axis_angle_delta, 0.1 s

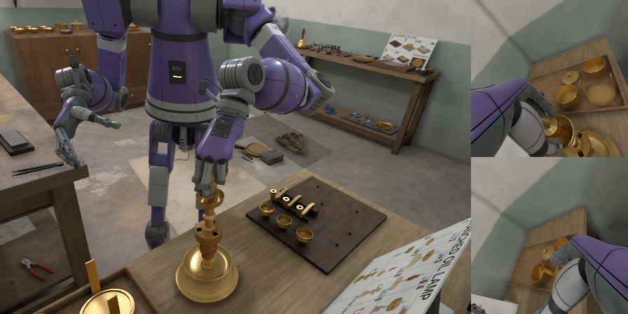R 395 -119 1044, 44 85 -29, 77 -52 -35, 96, tips 15 -12 123, 21 106 124, 4 106 125, -13 107 122. L 497 148 1018, -1 0 -100, -95 31 0, 34, tips 14 -22 124, 23 -71 125, 6 -71 125, -10 -40 66. Base. Camera 1003 184 1365, -87 1 -49, -2 100 7

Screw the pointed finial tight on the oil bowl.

right position: 0.0 0.0 0.0; thumb: 0.0 0.0 0.0
left position: 0.2 0.0 0.0; rotation: 0.00 0.00 1.00 24.8; gripper: 3.5; thumb: -0.1 0.0 0.0; index: 0.0 0.0 0.0; middle: 0.0 0.0 0.0; ring: 0.0 0.0 0.0
base: 0.0 0.0 0.0
